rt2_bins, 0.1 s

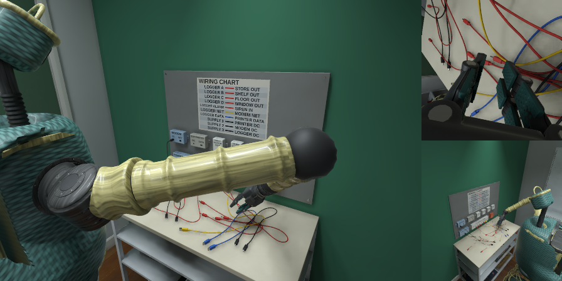R 677 -328 102, 3 68 -73, 12 -73 -68, 29. Camera -180 -747 766, 79 52 -34, 54 -84 -2

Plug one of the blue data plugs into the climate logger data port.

0 124 128 128 106 124 136 189
